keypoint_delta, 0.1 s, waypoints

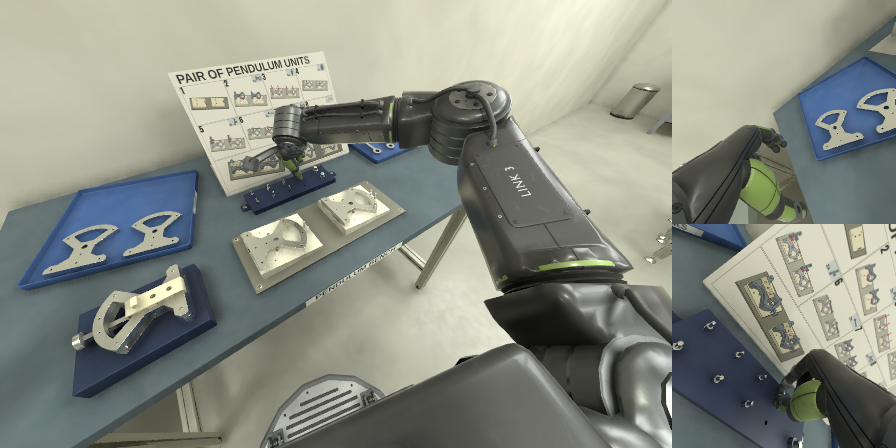R -111 379 542, 24 95 20, -58 -3 82, 0, tips 14 39 125, 16 57 125, 7 44 69, -10 41 61, -22 40 55. L -583 227 139, 0 100 1, 57 0 -82, 80, tips 15 1 124, 24 -95 125, 7 -94 125, -10 -40 66, -22 -39 60. Base. Camera 408, 0 74 68, 100 0 0

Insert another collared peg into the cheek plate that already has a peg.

R500484499502501499496501506t501506498i501495498m500500501r500500500l500500500 L501500500500501496496500504t500500500i500499500m500500500r500500500l500500499
